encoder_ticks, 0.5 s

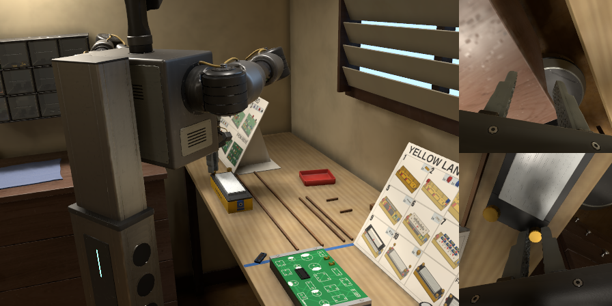R joints 92 -12 -108 102 -72 -2 108, 372 61 840, 0 0 -100, -100 -9 0, 16. L joints 103 48 -118 137 -71 -7 8, 369 304 880, 0 0 -100, 21 -98 0, 47. Torso joints 712. Base. Camera -785 -954 1415, 74 60 -32, 61 -79 -6
3091,1911,822,3206,1229,2022,3277,16,3218,2589,705,3605,1240,1966,2138,47,712,0,0,2048

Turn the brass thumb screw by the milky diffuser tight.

3086,1913,829,3208,1220,2018,3337,0,3219,2588,705,3606,1239,1966,2140,47,712,0,0,2048
